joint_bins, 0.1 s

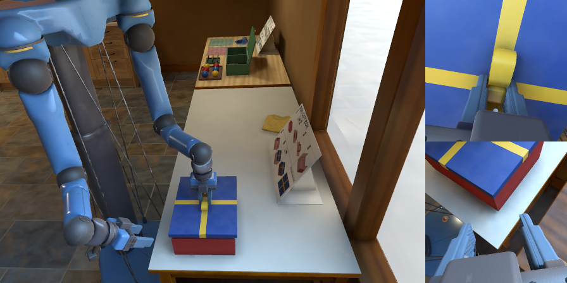R joints 26 5 102 47 -111 -88, 456 -228 199, 15 69 -71, 98 -20 0, 60. L joints -22 14 91 0 -104 -34, 487 51 138, 0 -1 -100, -83 -56 0, 23. Torso joints 778. Base. Camera 1047 -567 974, -52 64 -56, 80 60 -6

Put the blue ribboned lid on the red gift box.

128 128 128 128 128 128 162 128 128 127 128 129 128 50 128 128 128 128
